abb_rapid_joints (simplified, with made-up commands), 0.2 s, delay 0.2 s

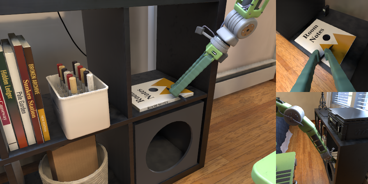R joints 102 110 45 -93 -30 45, 81 -707 459, 41 -44 -80, -73 -68 0, 20. Torso joints 37. Camera 630 -81 825, -46 -78 -42, -86 52 -2
MoveAbsJ [102.1,110.0,44.6,-93.3,-29.8,45.4], v10, fine, tool0;
g_MoveTo 19.9;
Set_torso [37.0];

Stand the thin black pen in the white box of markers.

MoveAbsJ [97.9,104.2,61.7,-50.2,-25.7,19.2], v1000, fine, tool0;
g_MoveTo 22.9;
